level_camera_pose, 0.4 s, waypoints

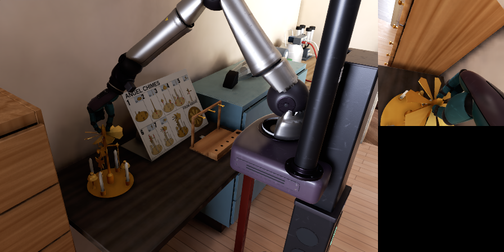R -281 504 882, 0 100 0, -92 0 -39, 3, tips 16 34 125, 16 60 125, 7 45 62, -10 43 56, -22 42 51. Base. Camera 740, 1 49 87, 100 -2 0
R430626471500600500408500461003t500500500i500500500m500500500r500500500l500500500 B500500500

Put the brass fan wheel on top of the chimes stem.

R430629471500600500408500461000t501512497i501489496l501499501
